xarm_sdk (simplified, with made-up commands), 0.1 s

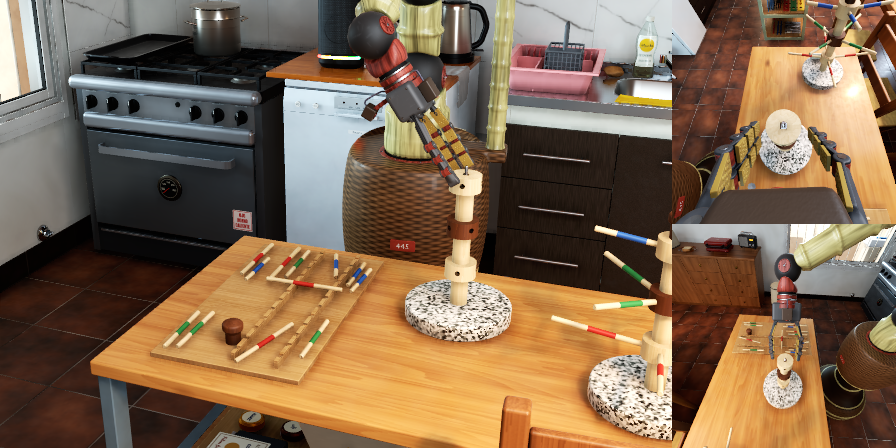R 611 152 296, 4 57 -82, 100 -7 0, 76. Base. Camera 2093 287 795, -90 -21 -38, -23 97 0
arm.set_servo_cartesian([610.9, 152.2, 296.2, 179.8, -34.9, 86.3])
arm.set_gripper_position(488)
base.move(0.0, 0.0, 0.0)

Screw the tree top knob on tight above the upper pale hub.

arm.set_servo_cartesian([615.4, 110.2, 316.5, 179.8, -33.7, 86.6])
base.move(0.1, -0.2, 0.0)
